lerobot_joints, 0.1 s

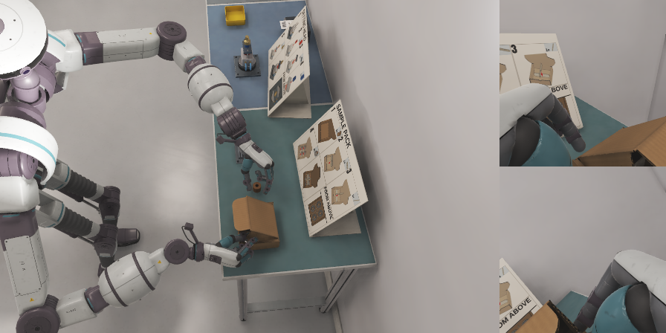R joints 17 49 -12 115 -18 -33 139, 722 -368 93, 79 52 -31, 58 -81 12, 0, tips 21 41 154, 25 66 155, 9 55 83. L joints 95 27 -88 93 58 -28 62, 762 -185 125, -10 -59 -80, -90 40 -19, 23, tips 21 -28 153, 22 -88 155, 9 -54 93. Torso joints 493. Base. Camera 659 -893 1393, 6 53 -84, 100 -10 0
{"right_j1.pos": 17.2, "right_j2.pos": 48.9, "right_j3.pos": -11.6, "right_j4.pos": 115.0, "right_j5.pos": -17.6, "right_j6.pos": -33.2, "right_j7.pos": 138.9, "right_grip.pos": 0, "right_thumb_x.pos": 20.7, "right_thumb_y.pos": 40.6, "right_thumb_z.pos": 154.5, "right_index_x.pos": 25.1, "right_index_y.pos": 66.1, "right_index_z.pos": 155.4, "right_middle_x.pos": 8.8, "right_middle_y.pos": 54.6, "right_middle_z.pos": 83.1, "left_j1.pos": 94.7, "left_j2.pos": 26.7, "left_j3.pos": -87.9, "left_j4.pos": 92.5, "left_j5.pos": 58.3, "left_j6.pos": -28.3, "left_j7.pos": 61.7, "left_grip.pos": 19, "left_thumb_x.pos": 21.2, "left_thumb_y.pos": -27.8, "left_thumb_z.pos": 153.0, "left_index_x.pos": 22.4, "left_index_y.pos": -88.3, "left_index_z.pos": 154.8, "left_middle_x.pos": 8.5, "left_middle_y.pos": -53.9, "left_middle_z.pos": 92.8, "t1.pos": 492.6, "forward.pos": 0.0, "left.pos": 0.0, "turn_left.pos": 0.0}

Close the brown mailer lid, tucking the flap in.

{"right_j1.pos": 17.4, "right_j2.pos": 49.3, "right_j3.pos": -11.8, "right_j4.pos": 114.9, "right_j5.pos": -17.2, "right_j6.pos": -32.9, "right_j7.pos": 138.8, "right_grip.pos": 0, "right_thumb_x.pos": 20.3, "right_thumb_y.pos": 50.7, "right_thumb_z.pos": 152.1, "right_index_x.pos": 25.5, "right_index_y.pos": 62.8, "right_index_z.pos": 154.3, "right_middle_x.pos": 8.8, "right_middle_y.pos": 54.6, "right_middle_z.pos": 82.4, "left_j1.pos": 94.5, "left_j2.pos": 26.6, "left_j3.pos": -88.1, "left_j4.pos": 92.2, "left_j5.pos": 58.8, "left_j6.pos": -26.8, "left_j7.pos": 60.3, "left_grip.pos": 19, "left_thumb_x.pos": 21.4, "left_thumb_y.pos": -27.6, "left_thumb_z.pos": 153.1, "left_index_x.pos": 22.3, "left_index_y.pos": -88.2, "left_index_z.pos": 154.8, "left_middle_x.pos": 8.5, "left_middle_y.pos": -53.8, "left_middle_z.pos": 92.2, "t1.pos": 492.5, "forward.pos": 0.1, "left.pos": -0.1, "turn_left.pos": 0.0}
